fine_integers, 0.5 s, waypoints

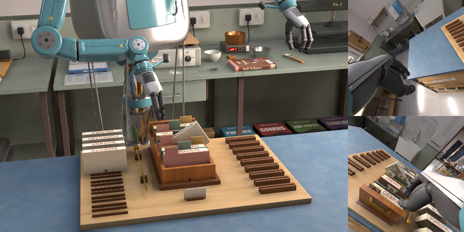R 337 -144 144, 13 14 -98, 88 -47 5, 18, tips 14 31 123, 16 64 125, 4 64 125. L 423 401 281, 0 0 -100, -100 0 0, 29, tips 15 -25 124, 21 -69 125, 4 -69 125. Base. Camera 1504 -1012 690, -73 58 -36, 63 78 -3
33687,-14381,14411,-26336,-15896,-2828,1834,1365,3083,12339,1589,6392,12477,372,6442,12463,42287,40140,28086,-22219,22168,-57,2936,1536,-2472,12422,2139,-6916,12490,441,-6900,12508,0,0,0

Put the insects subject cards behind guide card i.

34484,-32853,14631,-26900,-16010,-454,2434,1496,2701,12411,2024,6689,12541,378,6586,12474,42308,40128,28089,-22219,22166,-52,2935,1542,-2459,12424,2143,-6922,12489,444,-6850,12506,3,5,3
